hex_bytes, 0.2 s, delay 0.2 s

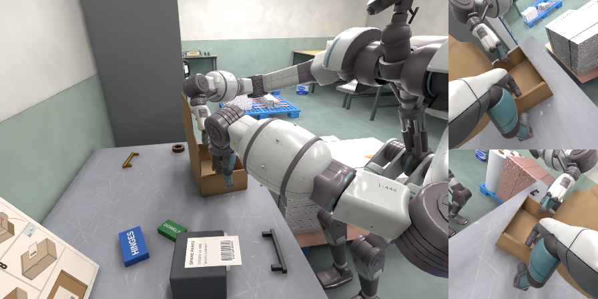R -77 434 914, -4 99 10, 26 11 -96, 28, tips 24 24 133, 25 92 135, 9 54 91. L -10 438 656, 0 100 -8, 27 -8 -96, 28, tips 24 -24 133, 25 -92 135, 9 -54 92. Base. Camera 496, -1 44 90, 100 2 0

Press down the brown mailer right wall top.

80680C83C7F88027FDC27800800800800800800800800800800800800800800800C01800800800800800800800800800800800800
